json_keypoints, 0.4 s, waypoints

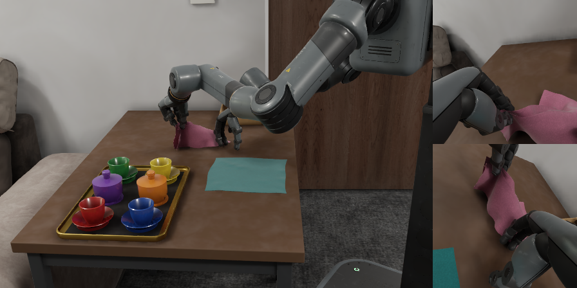R 470 184 20, -8 8 -99, 97 -23 -9, 47, tips 17 14 124, 26 78 124, 6 78 124, -13 40 67. L 605 251 81, 2 -26 -97, -98 20 -7, 0, tips 15 -39 123, 24 -52 125, 6 -56 122, -14 -43 56. Base. Camera -337 1291 584, 57 -73 -38, -80 -60 -4
{"right": {"points": [479.4, 174.8, 139.1, 437.7, 191.6, 22.8, 502.9, 176.2, 16.7], "thumb": [17.0, 14.5, 123.8], "index": [26.4, 78.5, 124.5], "middle": [5.6, 78.1, 124.4], "ring": [-13.1, 40.2, 66.6]}, "left": {"points": [602.6, 282.1, 196.5, 595.5, 253.3, 79.8, 615.0, 249.4, 81.3], "thumb": [14.5, -39.1, 123.1], "index": [23.9, -52.2, 125.4], "middle": [5.6, -55.7, 122.2], "ring": [-13.5, -42.6, 56.3]}, "base": [0.0, 0.0, 0.000]}

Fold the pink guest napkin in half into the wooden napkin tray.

{"right": {"points": [486.7, 163.4, 161.5, 456.6, 177.0, 44.1, 498.6, 167.6, 40.2], "thumb": [17.0, 26.5, 123.9], "index": [25.4, 65.8, 124.5], "middle": [5.6, 65.4, 124.4], "ring": [-13.3, 40.2, 66.8]}, "left": {"points": [602.4, 281.9, 196.4, 595.5, 253.3, 79.6, 615.0, 249.5, 81.2], "thumb": [19.1, -60.2, 113.9], "index": [22.8, -35.6, 118.1], "middle": [5.6, -50.7, 119.7], "ring": [-13.4, -42.6, 56.2]}, "base": [0.0, 0.0, -0.001]}
